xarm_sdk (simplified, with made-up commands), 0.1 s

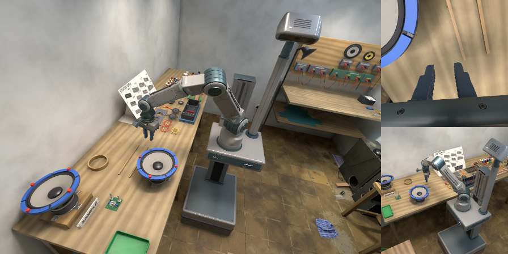R 239 -466 153, 0 0 -100, -24 -97 0, 28. Base. Camera 944 -131 848, -78 -11 -62, -22 97 10
arm.set_servo_cartesian([239.1, -466.1, 153.2, 179.9, -0.3, -13.6])
arm.set_gripper_position(215)
base.move(0.0, 0.0, 0.0)

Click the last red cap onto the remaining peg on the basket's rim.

arm.set_servo_cartesian([181.8, -468.1, 147.6, 179.8, 0.0, -15.1])
base.move(0.1, 0.0, 0.0)
